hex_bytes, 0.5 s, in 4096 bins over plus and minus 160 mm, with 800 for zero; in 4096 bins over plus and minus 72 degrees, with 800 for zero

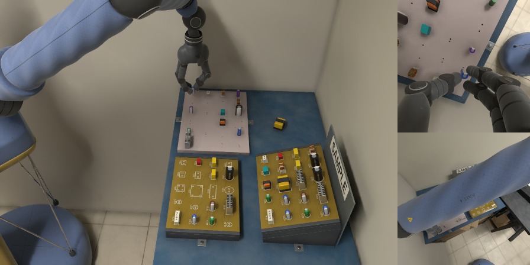R -20 844 1189, -3 100 -2, -96 -3 -28, 4, tips 0 -14 176, 15 14 179, -15 10 177. Base. Camera 928, 0 67 74, 100 0 0

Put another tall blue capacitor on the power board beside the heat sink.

D658937337F3802812FF2800800800800800800800800800800800800
